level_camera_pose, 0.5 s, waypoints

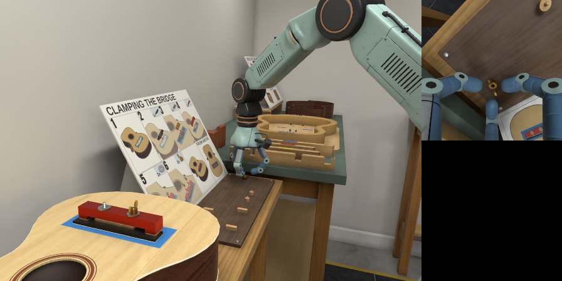R 111 338 949, 1 100 0, -100 1 -3, 30, tips 0 -23 133, 20 12 133, -20 12 133. Base. Camera 354, 0 24 97, 100 -2 0
R528585487501600500400501497030t500500500i500500500m500500500 B500500500

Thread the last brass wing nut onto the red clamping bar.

R528589487501600500400501497031
